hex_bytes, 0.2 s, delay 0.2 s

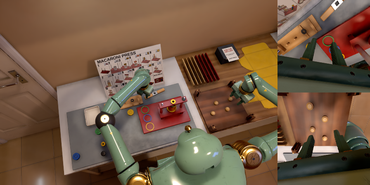R 500 1057 454, 0 100 0, 47 0 -88, 50. L -28 1080 507, 0 100 0, 85 0 -52, 37. Base. Camera 1240, -5 90 43, 100 5 0

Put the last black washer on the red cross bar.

8008008008008008008AA78A6A797A800800800AA5800800800
